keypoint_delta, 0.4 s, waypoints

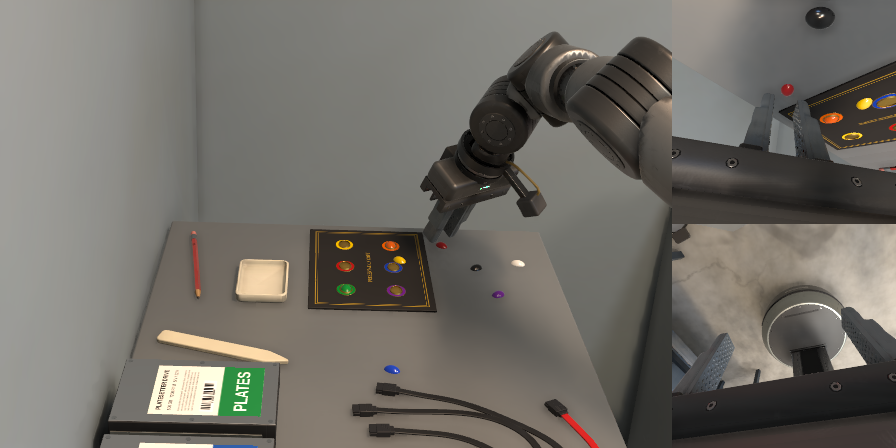R 800 565 1026, 0 100 0, 99 0 -15, 110. L 160 604 1277, -27 89 36, -81 0 -59, 21. Camera 629, 2 43 90, 100 -4 0

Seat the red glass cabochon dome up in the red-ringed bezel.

L500510499501501503502501501
